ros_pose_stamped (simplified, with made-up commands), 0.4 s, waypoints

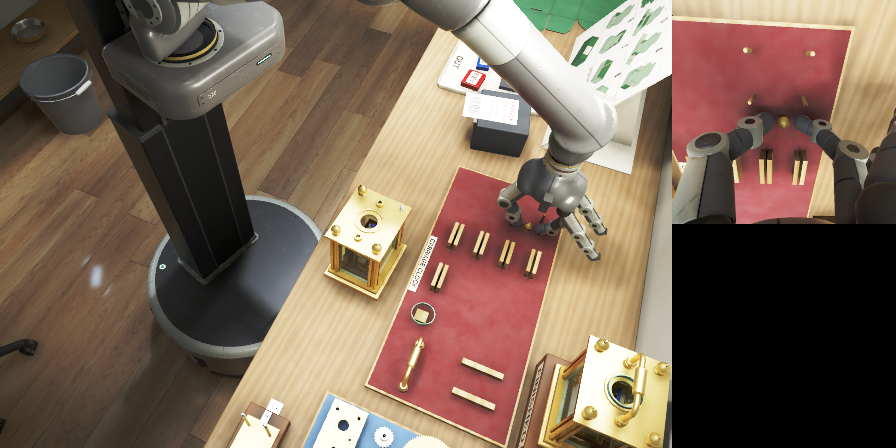R 693 266 33, 0 1 -100, 96 29 0, 24, tips 0 -25 175, 30 125 157, 0 23 178, -30 123 159. Base. Camera 799 -410 885, -38 41 -83, 75 66 -1
pose: {position: {x: 0.6931, y: 0.2662, z: 0.0334}, orientation: {x: -0.596, y: -0.803, z: -0.003, w: 0.002}}
gripper: {position: 0.0243}
thumb: {thumb_x: 0.0000, thumb_y: -0.0250, thumb_z: 0.1754}
index: {index_x: 0.0303, index_y: 0.1247, index_z: 0.1569}
middle: {middle_x: 0.0000, middle_y: 0.0226, middle_z: 0.1779}
ring: {ring_x: -0.0303, ring_y: 0.1227, ring_z: 0.1589}
base: {forward: 0.0000, left: 0.0000, turn_left: 0.000}

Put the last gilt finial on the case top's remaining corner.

pose: {position: {x: 0.6932, y: 0.2663, z: 0.0315}, orientation: {x: -0.595, y: -0.803, z: -0.003, w: 0.002}}
gripper: {position: 0.0155}
thumb: {thumb_x: 0.0000, thumb_y: -0.0215, thumb_z: 0.1754}
index: {index_x: 0.0303, index_y: 0.1244, index_z: 0.1573}
middle: {middle_x: 0.0000, middle_y: 0.0181, middle_z: 0.1779}
ring: {ring_x: -0.0303, ring_y: 0.1254, ring_z: 0.1562}
base: {forward: -0.0001, left: 0.0000, turn_left: 0.000}
